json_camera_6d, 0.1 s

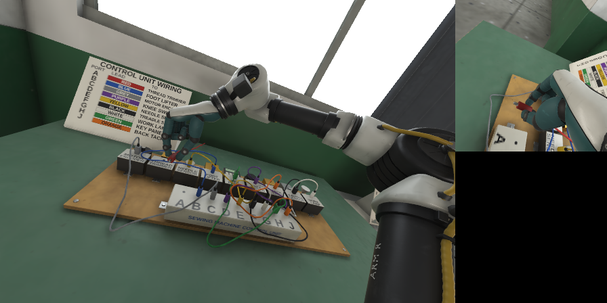R -120 3 342, -38 90 20, -93 -37 -8, 2, tips 16 34 125, 17 58 126, 7 45 64, -10 43 57, -21 41 52. Base. Head -52 10. Camera 372, 33 -85 -41
{"arm": {"position": [-0.120, 0.003, 0.342], "rotation": [-0.007, 0.218, -0.976, -0.927, -0.368, -0.075], "gripper": 0.002, "thumb": [0.016, 0.034, 0.125], "index": [0.017, 0.058, 0.126], "middle": [0.007, 0.045, 0.064], "ring": [-0.010, 0.043, 0.057], "little": [-0.021, 0.041, 0.052]}, "base": [0.000, 0.000, 0.000], "head": [-0.914, 0.169]}

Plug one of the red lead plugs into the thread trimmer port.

{"arm": {"position": [-0.121, 0.005, 0.336], "rotation": [0.001, 0.220, -0.976, -0.928, -0.364, -0.083], "gripper": 0.000, "thumb": [0.016, 0.042, 0.123], "index": [0.017, 0.050, 0.123], "middle": [0.007, 0.045, 0.064], "ring": [-0.010, 0.043, 0.056], "little": [-0.022, 0.042, 0.051]}, "base": [0.000, 0.000, 0.000], "head": [-0.913, 0.170]}
